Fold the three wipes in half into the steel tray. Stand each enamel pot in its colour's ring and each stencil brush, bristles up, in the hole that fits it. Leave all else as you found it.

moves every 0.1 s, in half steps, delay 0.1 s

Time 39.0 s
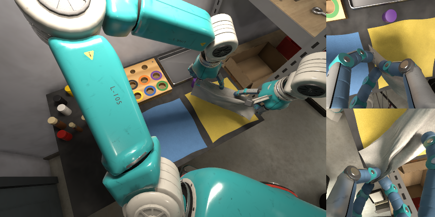C566 R580615309508598519540480589000t500491621i575500622m500505620r477500623e627533258 L531615331509598518540480589000t500506620i523500624m500493619r424500622e464536297

R499496498 B511475602
R498498501 L498498501 B511478606
B511480605
B512484598
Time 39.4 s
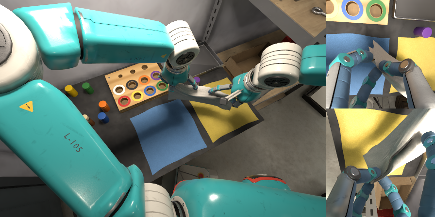C566 R555615314503598520514480597000t500491621i575500622m500505620r477500623e616533276 L502615322503598520514480597000t500506620i523500624m500493619r424500622e448536274

R500498500 B512487590
B513489589
B513492582
L500498500 B512495573
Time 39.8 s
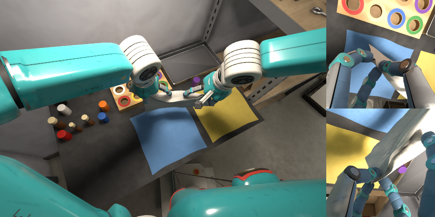C566 R537615314499598520495480598000t500491621i575500622m500505620r477500623e603533290 L484615312499598520495480598000t500506620i523500624m500493619r424500622e440536251

B511497564
B511499552
L501498502 B509500541
B507501532
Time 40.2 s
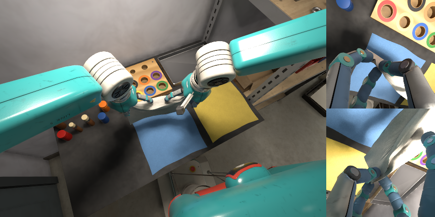C566 R523615313496598520480480596000t500491621i575500622m500505620r477500623e592533299 L472615303496598520480480596000t500506620i523500624m500493619r424500622e437536236

R502496499 B505503520
hold
R504496499 L504496499
hold
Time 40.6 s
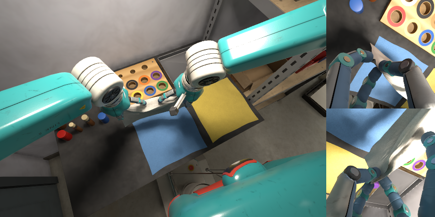C566 R520615313495598520477480595000t500491621i575500622m500505620r477500623e589533301 L469615301496598520477480595000t500506620i523500624m500493619r424500622e436536233

hold
hold
B500500500
hold
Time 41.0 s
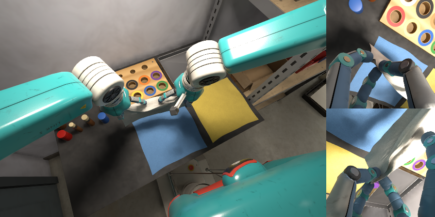C566 R520615313495598520477480595000t500491621i575500622m500505620r477500623e589533302 L469615301496598520477480595000t500506620i523500624m500493619r424500622e436536233

hold
hold
hold
hold
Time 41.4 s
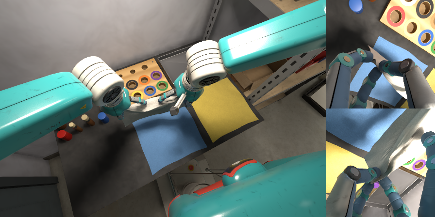C566 R520615313495598520477480595000t500491621i575500622m500505620r477500623e589533302 L469615301496598520477480595000t500506620i523500624m500493619r424500622e436536233

hold
hold
hold
hold
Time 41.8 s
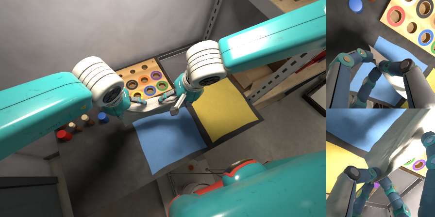C566 R520615313495598520477480595000t500491621i575500622m500505620r477500623e589533302 L469615301496598520477480595000t500506620i523500624m500493619r424500622e436536233

hold
hold
hold
hold
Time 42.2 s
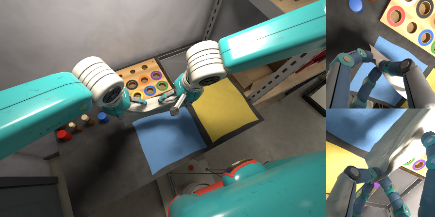C566 R520615313495598520477480595000t500491621i575500622m500505620r477500623e589533302 L469615301496598520477480595000t500506620i523500624m500493619r424500622e436536233

hold
hold
B500500498
B500500488
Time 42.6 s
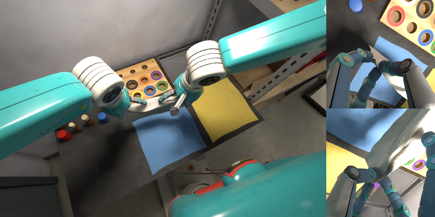C566 R520615313495598520477480595000t500491621i575500622m500505620r477500623e589533302 L469615301496598520477480595000t500506620i523500624m500493619r424500622e436536233

B500500470
L502496499 B500500453
B500498445
R503498501 L501498504 B500497448
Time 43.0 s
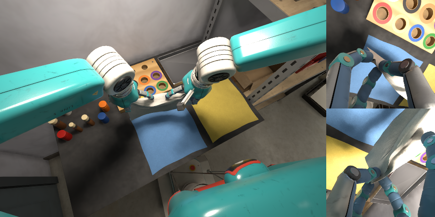C566 R530615317497598520488480597000t500491621i575500622m500505620r477500623e597533298 L478615311498598520488480597000t500506620i523500624m500493619r424500622e438536247

B500495460
L501498497 B500493479
L499498496
R497496497 L498496494
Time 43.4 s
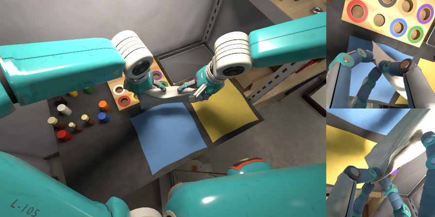C566 R537615320499598520496480598000t500491621i575500622m500505620r477500623e603532295 L484615318499598520496480598000t500506620i523500624m500493619r424500622e439536257

R499496496
hold
hold
L499498498
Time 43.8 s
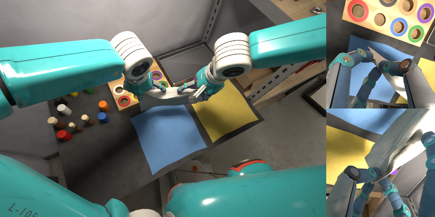C566 R537615319499598520496480598000t500491621i575500622m500505620r477500623e602533295 L484615317499598520496480598000t500506620i523500624m500493619r424500622e439536256

hold
hold
hold
B500500500
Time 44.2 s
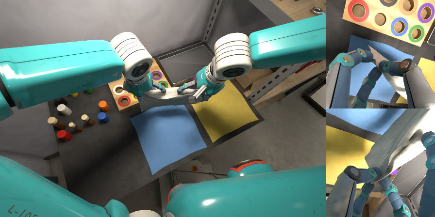C566 R537615319499598520496480598000t500491621i575500622m500505620r477500623e602533294 L484615317499598520496480598000t500506620i523500624m500493619r424500622e439536256

hold
hold
hold
hold
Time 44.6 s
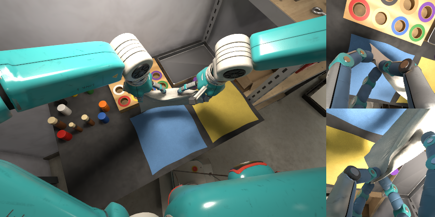C566 R537615319499598520496480598000t500491621i575500622m500505620r477500623e602533294 L484615316499598520496480598000t500506620i523500624m500493619r424500622e439536256

hold
hold
hold
hold
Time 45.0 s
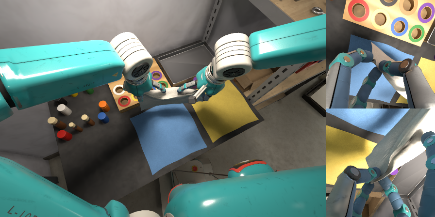C566 R537615319499598520496480598000t500491621i575500622m500505620r477500623e602533294 L484615317499598520496480598000t500506620i523500624m500493619r424500622e439536256

hold
hold
hold
hold
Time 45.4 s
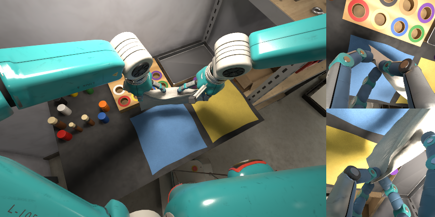C566 R537615319499598520496480598000t500491621i575500622m500505620r477500623e602533294 L484615317499598520496480598000t500506620i523500624m500493619r424500622e439536256

hold
hold
hold
hold
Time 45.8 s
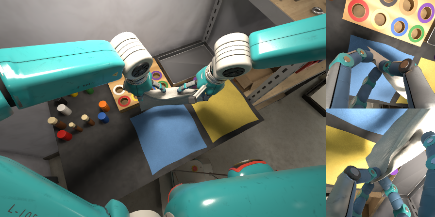C566 R537615319499598520496480598000t500491621i575500622m500505620r477500623e602533294 L484615317499598520496480598000t500506620i523500624m500493619r424500622e439536256

hold
hold
hold
hold
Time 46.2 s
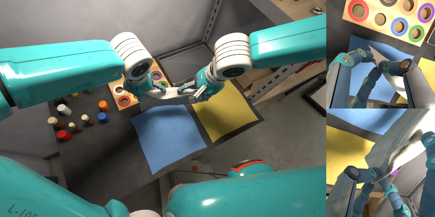C566 R537615319499598520496480598000t500491621i575500622m500505620r477500623e602533294 L484615317499598520496480598000t500506620i523500624m500493619r424500622e439536256

hold
hold
hold
hold
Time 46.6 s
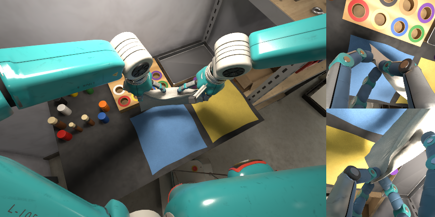C566 R537615319499598520496480598000t500491621i575500622m500505620r477500623e602533294 L484615317499598520496480598000t500506620i523500624m500493619r424500622e439536256

hold
hold
R503498507 L502498506
R504498518501498497500 L506498515502498499500
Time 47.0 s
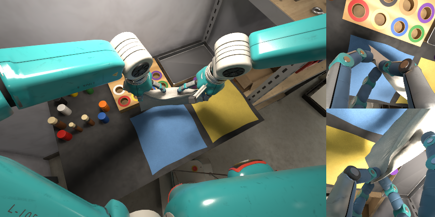C566 R537615320499598520496480598000t500491621i575500622m500505620r477500623e603533295 L484615317499598520496480598000t500506620i523500624m500493619r424500622e439536257

R507496531503498497500 L508496527504496499500
R508496540505498496500 L510496533506496498500
R512498549505496496500 L513498540507496497500
R512498555506496493500 L515498546507496497500
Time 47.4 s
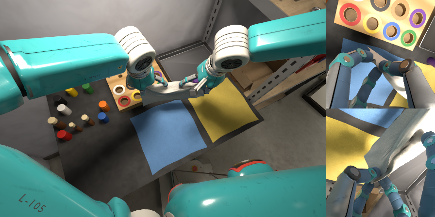C566 R539615328502597523493477597000t500491621i575500622m500505620r477500623e603536297 L486615325500597524492476597000t500506620i523500624m500493619r424500622e442536261

R513496557506496493500 L516498548507496497500
R512498555506494493500e495516508 L515498546508494499500
R513496557506494493500e495516508 L515496546508494499500
R513496557506496493500e495520510 L517496545507494497500
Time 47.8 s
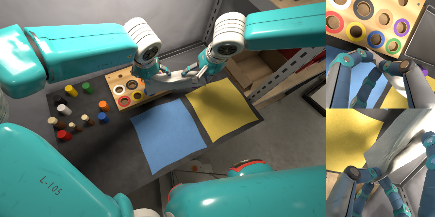C566 R542615341506596527488474596000t500491621i575500622m500505620r477500623e602540300 L490615336500596529488471595000t500506620i523500624m500493619r424500622e447537268

R513498557506496493500e496522512 L517498545507494497500
R512498555506496493500e493522509 L516498543507496497500
R514496555507496495500 L518496542509496496500
R514496555507496495500 L517496541509494496500
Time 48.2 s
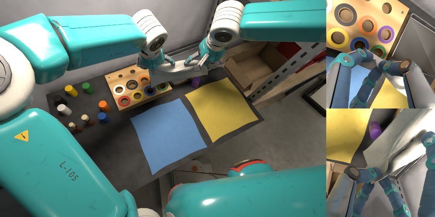C566 R546615354509595531484470594000t500491621i575500622m500505620r477500623e601545302 L493615346501594535484466593000t500506620i523500624m500493619r424500622e452539273

R513496557506496493500 L520496542508494499500
R513498557506496493500 L520498542508494499500
R515498556509494496500 L519498540510494498500e533502524
R515498556512494498500 L521498539511492500500
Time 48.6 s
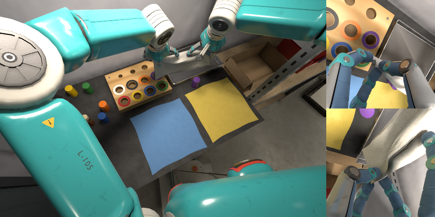C566 R549615367512592536479467592000t500491621i575500622m500505620r477500623e599551305 L498615356501591541479460589000t500506620i523500624m500493619r424500622e458540279

R517498558515494499500 L525496540511492500500
R520502559515492499500 L525500540511492502500
R519504561516492498500 L526502541511490502500
R519506561517494500500e496524508 L527504539511490502500
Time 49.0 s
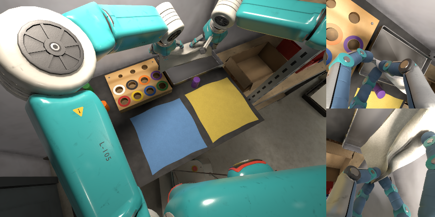C566 R553616381511588546473458587000t500491621i575500622m500505620r477500623e600557307 L503615365497588548474453584000t500506620i523500624m500493619r424500622e467541284

R518508559515492501500 L527504537511492502500
R517508558515492501500 L527506537511492502500
R517512556515492499500 L524508536511490502500
R513512553516492498500 L521508535511490502500
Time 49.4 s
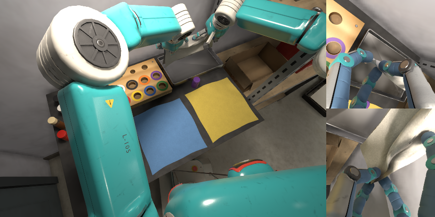C566 R557618395508582556468448580000t500491621i575500621m500505620r477500623e599564309 L509617374492583555469446578000t500506620i523500624m500493619r424500622e476544289

R509512548517494500500 L516508532511490502500
R506516545518494502500 L512510532511492502500
R502524540519496506500 L506518532511496502500
R500532534522498509500 L503524531510498503500
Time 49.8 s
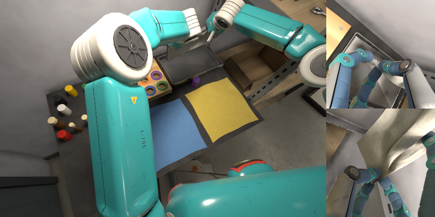C566 R558623405504574567466438571000t500491621i575500621m500505620r477500623e598573310 L511621382487578561466439571000t500506620i523500624m500493619r424500622e483549293

R498536529523500511500 L499530526508498504500
R498538522521500509500 L498534522508500504500
R499532515515500507500 L497528516505500502500
R497520510510500505500 L497518510504500500500
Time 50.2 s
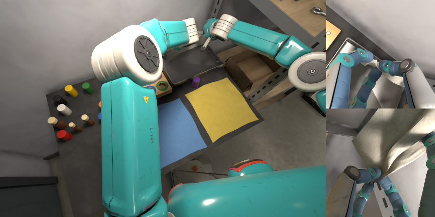C566 R558631411499563577470426560000t500491621i575500621m500505620r477500623e598580311 L511628387485575564467435568000t500506620i523500624m500493619r424500622e487556296

R499508503505500502500 L498506505
hold
hold
hold
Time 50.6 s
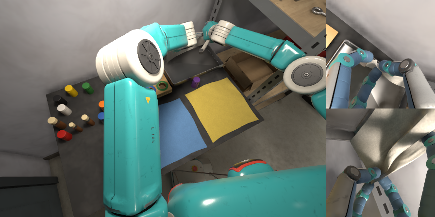C566 R558633411498561579471424558000t500491621i575500621m500505620r477500623e598582311 L511629388485574565467434567000t500506620i523500624m500493619r424500622e487557297

hold
hold
hold
hold
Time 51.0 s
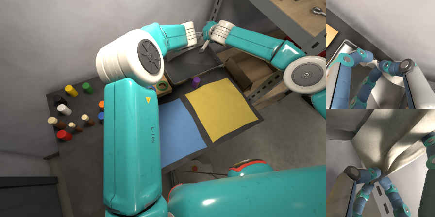C566 R558633411498562579471424559000t500491621i575500621m500505620r477500623e598582311 L511629388485574565467434567000t500506620i523500624m500493619r424500622e487557297

hold
hold
hold
hold
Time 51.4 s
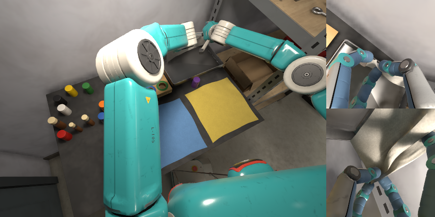C566 R558633411498562579471424559000t500491621i575500621m500505620r477500623e598581311 L511629388485574565467434567000t500506620i523500624m500493619r424500622e487557297

hold
hold
R501502497 L497500499
R501508497 L495506498
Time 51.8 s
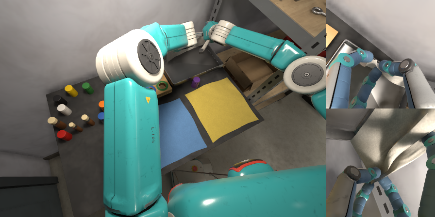C566 R558633411498561579471424558000t500491621i575500621m500505620r477500623e598582311 L511629388485574565467434567000t500506620i523500624m500493619r424500622e487557297

R501512497501500502500 L493510498
R501516497503500501500i500500501 L493514498498500501500
R501520497 L494518496
R500522496 L494520496
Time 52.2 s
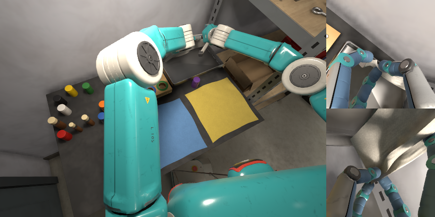C566 R558637411498561579471424558000t500491621i577500621m500505620r477500623e598584311 L509633388485575565467435568000t500506621i523500624m500493619r424500622e487559297

R504520494498500501500 L497518493498498501500e496518506
R507518491495500498500 L501516491496496500500e496520506
R508518488492500495500 L503516486494496500500e500514504
R510516486489498493500 L508516480494496500500
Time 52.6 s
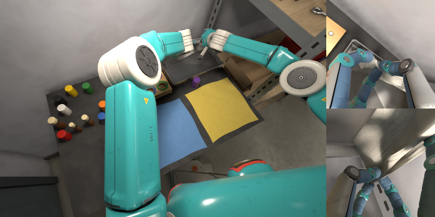C566 R558642409498564577470426560000t500491621i577500621m500505620r477500623e598586311 L509638387484577562465437569000t500506621i523500624m500493619r424500622e486563298

R510514486489498493500 L509516479493496498500
R510512486489498493500 L509516479491496499500
R510512486487498494500 L508514480491496499500
R511510485485496495500 L508514480492496496500
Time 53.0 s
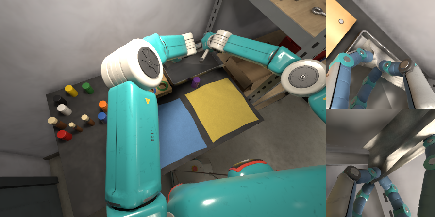C566 R560647406499572570465434567000t500491621i577500621m500505620r477500623e600586312 L512643382482581556462442572000t500506621i523500624m500493619r424500622e487564299

R511510485487496494500 L509514478492496496500
R510510486487496494500 L509512478490496497500
R509508484487498494500 L509510479490496497500
R511504483487498494500 L509510479491496499500
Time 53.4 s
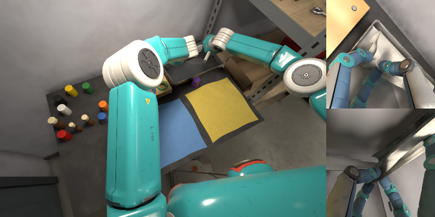C566 R561649403499578563461442572000t500491621i577500621m500505620r477500623e601586312 L513646378483584551459447574000t500506621i523500624m500493619r424500622e487565299

R511504483487496494500 L511512477491496499500
R511504483487496494500 L511510477491496499500
R511504483487496494500 L511510477491496499500
R508502482487496494500 L511510477491496499500
